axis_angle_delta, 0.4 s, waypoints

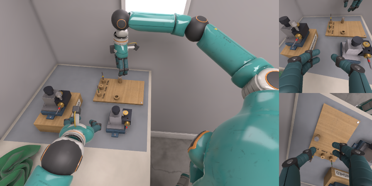R 608 -189 127, 5 3 -100, -83 56 -2, 42, tips 0 -33 146, 12 25 147, -12 26 147. L 527 111 121, 54 -55 -64, -78 -61 -14, 28, tips 0 23 145, 12 -22 146, -12 -22 146. Base. Camera 224 253 587, 35 -59 -73, -83 -56 4

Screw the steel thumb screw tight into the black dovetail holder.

right position: 2.9 -2.4 -1.9; rotation: -0.12 0.13 0.98 19.7; gripper: 3.1; thumb: 0.0 0.9 -0.1; index: 0.0 -0.3 -0.1; middle: 0.0 -0.4 -0.1
left position: 0.0 0.0 0.0; rotation: -0.73 0.14 -0.67 0.1; gripper: 2.9; thumb: 0.0 0.0 0.0; index: 0.0 -0.1 0.0; middle: 0.0 0.0 0.0
base: 0.0 0.0 0.0
